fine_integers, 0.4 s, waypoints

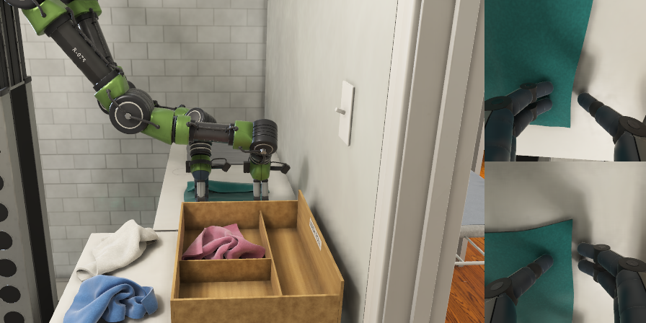R 638 -170 18, 0 0 -100, 1 -100 0, 29, tips 0 -23 145, 12 23 147, -12 23 147. L 473 -161 18, 0 1 -100, 0 -100 -1, 30, tips 0 24 146, 12 -23 146, -12 -23 146. Base. Camera 494 -1484 602, 7 94 -32, 100 -7 1
63762,-16985,1819,-31410,-167,57,2936,0,-2347,14545,1151,2321,14687,-1152,2277,14674,47315,-16125,1810,-31348,16,-76,2992,0,2408,14564,1151,-2293,14618,-1151,-2295,14629,0,0,0

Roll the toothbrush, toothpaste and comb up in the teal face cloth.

63733,-16462,1554,-31465,-162,84,1253,0,-1528,14570,1152,1285,14693,-1151,1414,14677,47304,-15515,1565,-31374,14,-56,1568,0,1521,14565,1151,-1689,14707,-1151,-1642,14708,2,3,2
